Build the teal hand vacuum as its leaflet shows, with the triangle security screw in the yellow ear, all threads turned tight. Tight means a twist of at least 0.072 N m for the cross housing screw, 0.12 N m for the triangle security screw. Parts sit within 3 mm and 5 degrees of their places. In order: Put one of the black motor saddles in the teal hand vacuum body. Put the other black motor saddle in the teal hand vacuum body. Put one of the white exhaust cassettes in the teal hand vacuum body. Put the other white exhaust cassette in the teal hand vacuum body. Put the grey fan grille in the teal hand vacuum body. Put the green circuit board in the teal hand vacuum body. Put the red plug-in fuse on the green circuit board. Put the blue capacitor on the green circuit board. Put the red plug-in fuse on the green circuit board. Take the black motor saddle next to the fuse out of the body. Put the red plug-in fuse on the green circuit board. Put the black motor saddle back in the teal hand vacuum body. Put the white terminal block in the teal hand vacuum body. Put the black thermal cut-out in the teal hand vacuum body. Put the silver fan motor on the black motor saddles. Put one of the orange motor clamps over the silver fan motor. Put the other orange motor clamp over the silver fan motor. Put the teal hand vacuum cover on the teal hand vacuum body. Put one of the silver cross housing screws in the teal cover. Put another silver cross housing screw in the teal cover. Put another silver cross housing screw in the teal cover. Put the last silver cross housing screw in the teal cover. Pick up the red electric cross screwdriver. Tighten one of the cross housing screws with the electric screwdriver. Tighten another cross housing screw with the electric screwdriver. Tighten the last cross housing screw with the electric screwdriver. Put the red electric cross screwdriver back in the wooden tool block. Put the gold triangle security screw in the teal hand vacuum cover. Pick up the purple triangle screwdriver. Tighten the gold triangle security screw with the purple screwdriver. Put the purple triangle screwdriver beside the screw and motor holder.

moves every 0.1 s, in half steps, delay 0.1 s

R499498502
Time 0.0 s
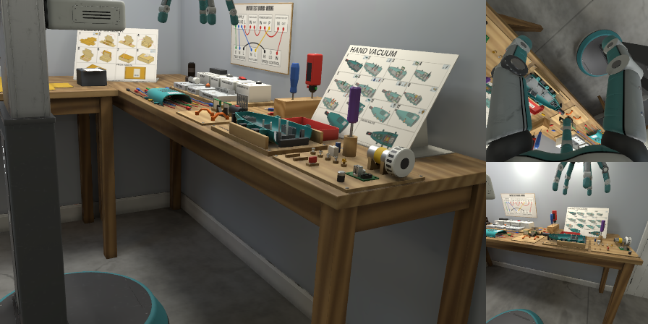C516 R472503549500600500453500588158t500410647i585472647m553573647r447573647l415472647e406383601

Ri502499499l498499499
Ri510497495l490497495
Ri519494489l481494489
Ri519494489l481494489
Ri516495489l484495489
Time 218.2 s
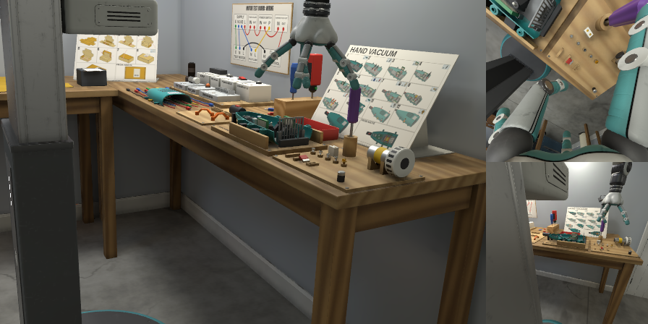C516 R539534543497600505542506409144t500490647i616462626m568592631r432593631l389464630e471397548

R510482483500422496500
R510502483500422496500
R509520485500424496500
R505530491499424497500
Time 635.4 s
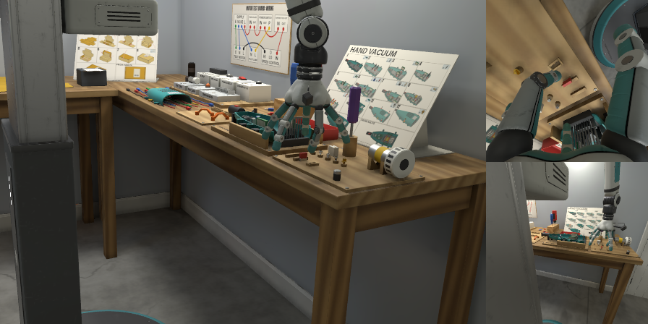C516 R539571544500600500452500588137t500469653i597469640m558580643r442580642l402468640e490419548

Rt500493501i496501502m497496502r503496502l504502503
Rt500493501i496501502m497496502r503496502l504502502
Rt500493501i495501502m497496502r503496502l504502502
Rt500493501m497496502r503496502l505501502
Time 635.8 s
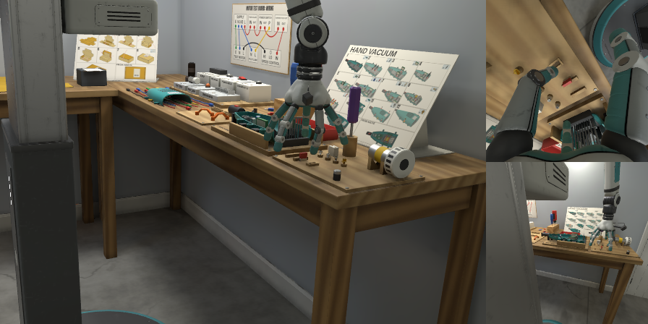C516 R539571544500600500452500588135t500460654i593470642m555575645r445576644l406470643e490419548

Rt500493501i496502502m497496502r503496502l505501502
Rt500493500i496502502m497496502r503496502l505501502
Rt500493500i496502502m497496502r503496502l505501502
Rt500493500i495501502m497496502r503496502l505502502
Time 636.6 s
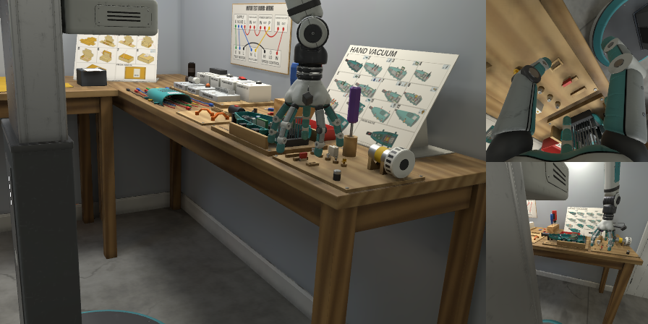C516 R539571544500600500452500588132t500444655i583473647m548567649r451567648l417473647e490419548

Rt500493499i495502502m497496501r503496501l505501502
Rt500493499i495502501m497496501r503496501l505501501
Rt500493499i495502501m497496501r503496501l505502501
Rt500493499i495501501m497496501r503496501l505502501
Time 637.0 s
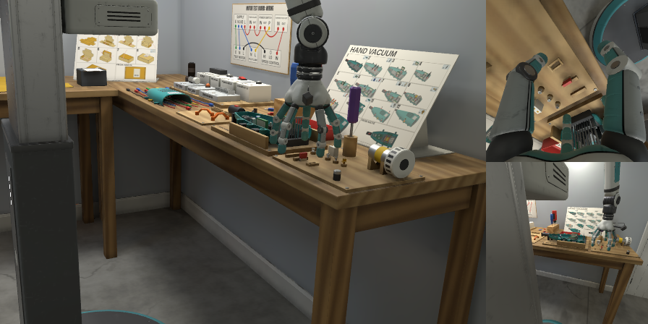C516 R539571544500600500452500588130t500435654i577475649m545562650r454562649l423475649e490419548

Rt500493499i495501501m497496501r503496501l505502501
Rt500493499i495501501m497496501r503496501l505502501
Rt500493499i495502501m497496501r503496501l505502501
Rt500493498i495502501m497496501r503496501l505502501
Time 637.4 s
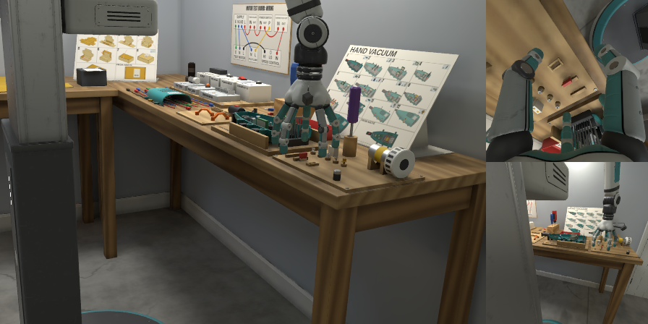C516 R539571544500600500452500588128t500427652i572476650m542558651r458558650l428477650e490419548

Rt500493498i495502501m497496501r503496501l505502501
Rt500493498i495502501m497496501r503496501l505501501
Rt500493498i495502501m497496501r503496501l505501501
Rt500493498i495502501m497496501r503496501l505501501
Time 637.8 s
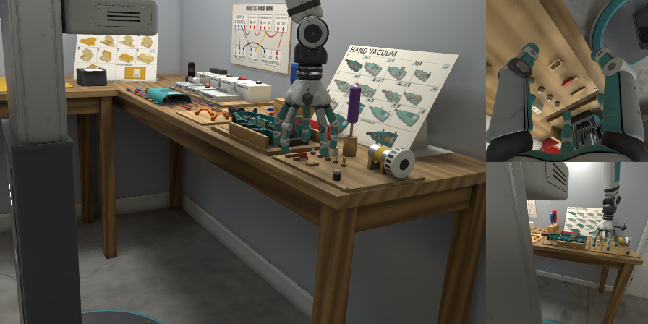C516 R539571544500600500452500588127t500418650i566479651m539553652r461554651l434478651e490419548

Rt500493497i495501501m497496500r503496500l505502501
Rt500493497i495501500m497496500r503496500l505502500
Rt500493497i495501500m497496500r503496500l505502500
Rt500493497i495502500m497496500r503496500l505502500
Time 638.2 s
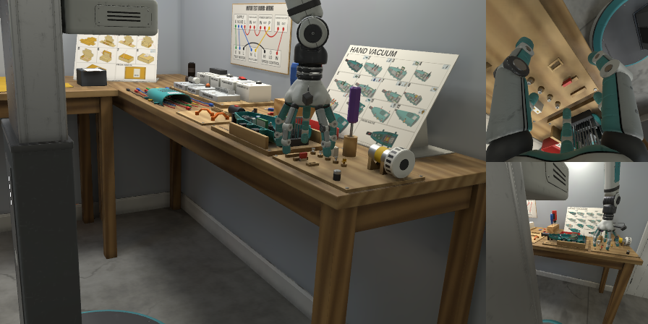C516 R539571544500600500452500588125t500410647i561480652m535549653r464549652l439480652e490419548

Rt500493497i495502500m497496500r503496500l505502500
Rt500493497i495502500m497496500r503496500l505502500
Rt500494497i495502500m497496500r503496500l505501500
Rt500494496i495502500m497496500r503496500l505501500
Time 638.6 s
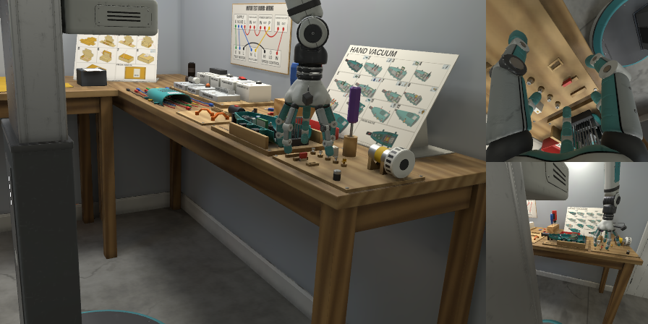C516 R539571544500600500452500588124t500401643i555482651m532544653r467545652l445482652e490419548

Rt500494496i495502500m497496500r503496500l505501500
Rt500494496i495501500m497496500r503497500l505502500
Rt500494496i495501500m497496500r503497500l505502500
Rt500494496i495501500m497496500r502497500l505502500
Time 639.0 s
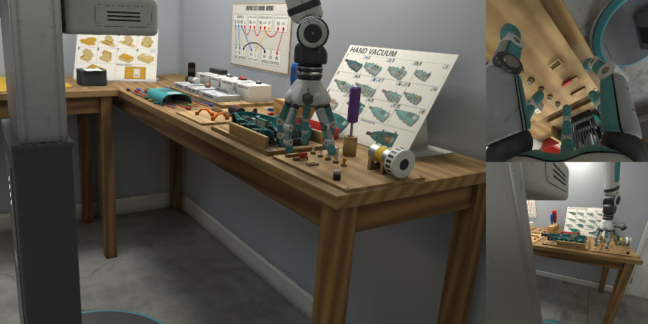C516 R539571544500600500452500588121t500394639i550484652m529540653r470541652l450484652e490419548

Rt500494496i495502500m497496500r502497500l505502500
Rt500494496i495502500m497496500r502497500l505502500
Rt500494495i495502499m497496499r502497500l505502499
Rt500494495i495502499m497496499r502497500l505501499
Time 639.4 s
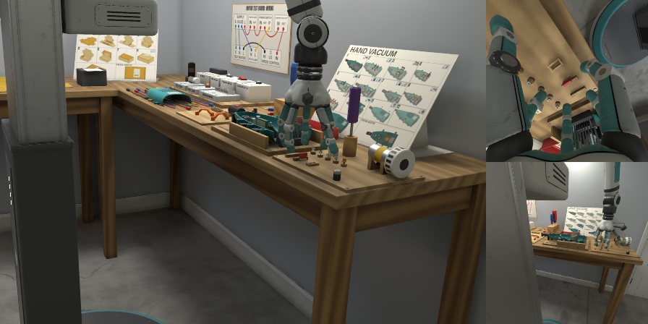C516 R539571544500600500452500588120t500387634i544486652m526536653r473538652l456486652e490419548

Ri495502499m497496499r502497500l505501499
Rt500495495i495501499m497496499r502497500l505501499
Rt500496496i495501499r502497499l505502499
Rt500496496i495501499m498497500r502497500l505502499
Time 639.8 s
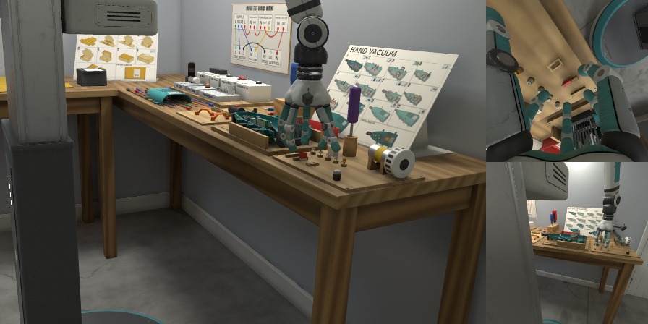C516 R539571544500600500452500588118t500381628i539487650m523531652r475535652l461487651e490419548

Rt500495495i495502499m498497500r502497500l505502499
Rt500495495i496502499l505502499
Ri496502499m498497499r502497500l505502499
Ri496501499m498497499r502497499l505501499
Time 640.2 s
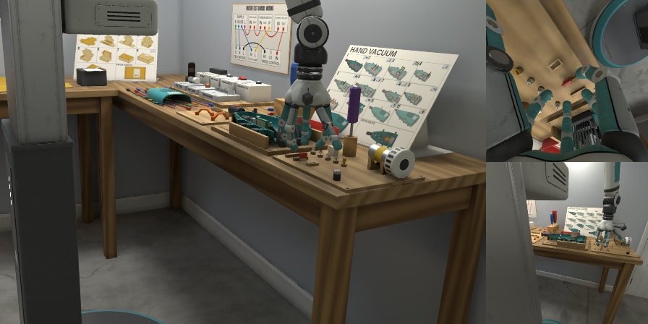C516 R539571544500600500452500588117t500375623i534489649m521528651r477532652l467489650e490419548

Rt500501500m498497499r502497499l504501499
Rt500500501i497501499r502497500l504501499
Rt500499500i497501500m498498500l504501499
Rt500499499i497501500m498498500r502498500l504501499
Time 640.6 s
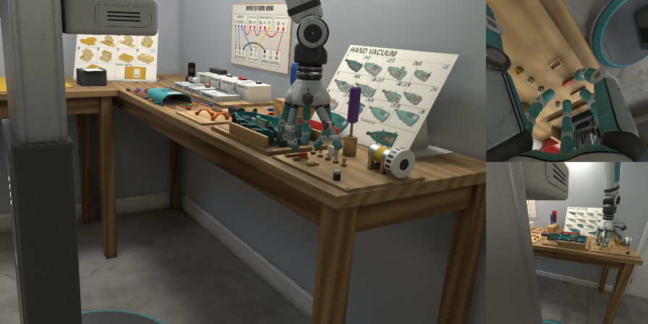C516 R539571544500600500452500588112t500376624i530490648m519526651r479529651l471490648e490419548

Rt500499499m498498500r502497499l503501499
Ri497501499m498497499r503497499l503501499
Rt500498498i496501499m498497499r502497499l503501499
Rt500500499
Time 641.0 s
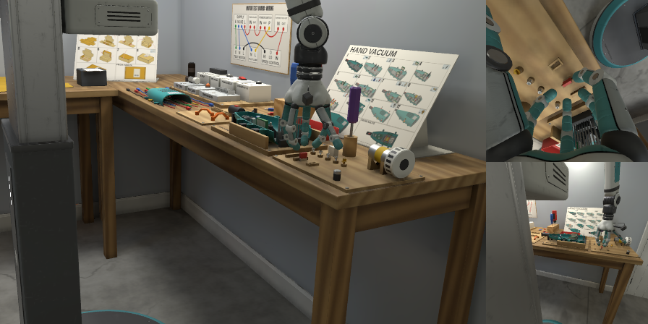C516 R539571544500600500452500588108t500374622i527491648m516523650r482525651l475492647e490419548

Rt500500501i497501499m498498500r502497500l503501500
Ri497501499m498498500l503501500
R499502502t500499499i497501499m498497500r502498500
R499504502m498497499r502497499
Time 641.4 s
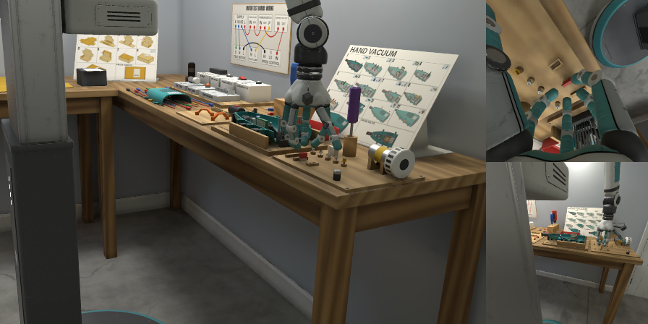C516 R539572544500600500452500588102t500376624i523492647m514520650r483523651l478493647e491419548

R497508501t500501501i498501500m498496499r502497499
R497510501m498496499r502497499
R497510501m498497499r502497499
R498508499m497497498r502497499
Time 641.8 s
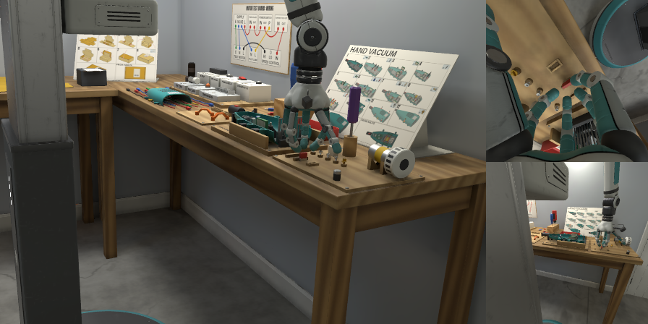C516 R538574544500600500452500588096t500377624i522493647m512516649r486520650l479493647e492421548

R498508499m497497498r502497499
R498508499r502497499
R498508499m499498499
R498506499m499498499r502497499
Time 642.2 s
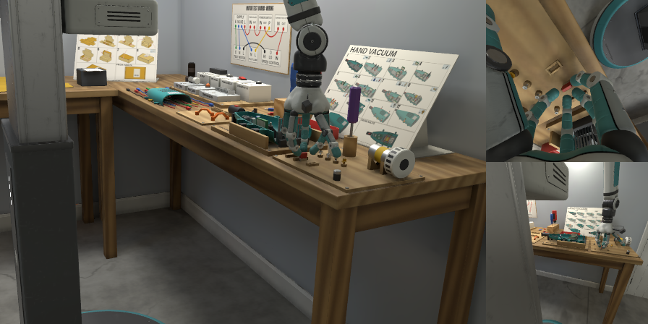C516 R539576544500600500452500588091t500377624i521493647m510514647r488517649l479493647e493422548

R497504501
R497504501m499498500r502497499
hold
Rr502497499
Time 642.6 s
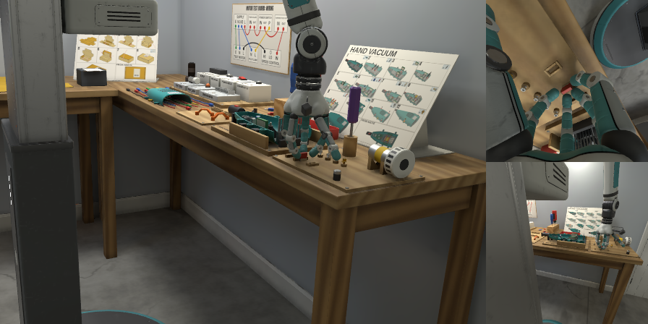C516 R538577544500600500452500588088t500377624i521493647m509512647r490514648l479493647e493423548

hold
Rr502498499
hold
hold
Ri498501500m499498500r501498500l502501500
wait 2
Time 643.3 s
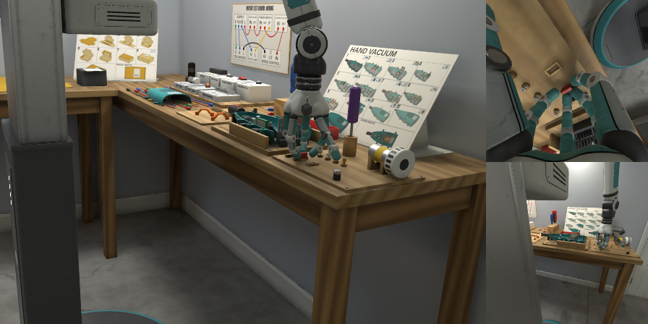C516 R538577544500600500452500588084t500377624i520494647m508510647r492511647l480493647e493423548

Ri498500500l502501500
Ri498500500r501499500
Rl502501500
Ri498501500l502501500
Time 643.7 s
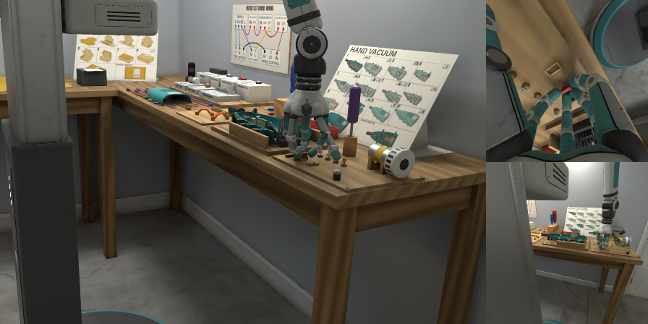C516 R538577544500600500452500588083t500377624i518494647m508510647r492510647l482494647e493423548

Ri498501500l502501500
Ri498501500l502501499
Ri498501500
Ri497501499l503500499
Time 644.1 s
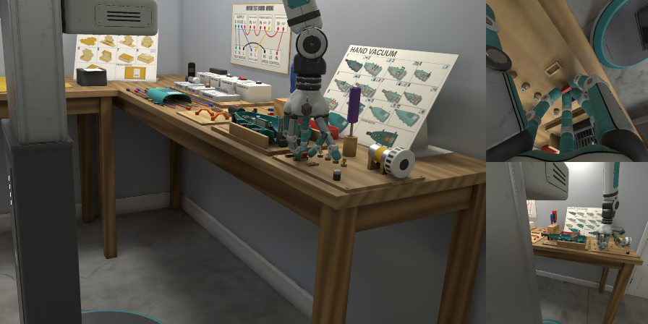C516 R538577544500600500452500588083t500377624i517494647m508510647r493510647l483495647e493423548

Rl503500499
Ri496501498
hold
Ri496501498l503500499
